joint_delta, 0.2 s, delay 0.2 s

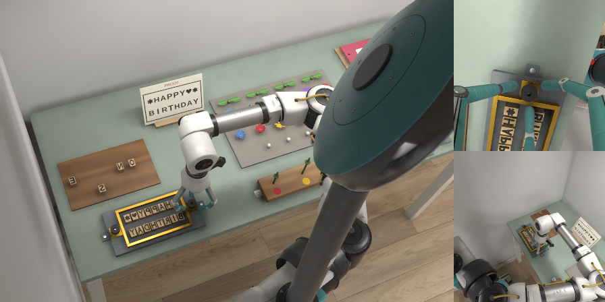R joints 91 40 -89 113 -93 90 106, 436 -81 39, 0 0 -100, -84 55 0, 43, tips 0 -27 199, 24 14 199, -24 14 199. Torso joints 289. Base. Camera -88 420 1572, 34 -39 -86, -61 -79 11

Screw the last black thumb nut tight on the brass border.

R541500518500547530500501t500500500i499499500m500500500 B500500500
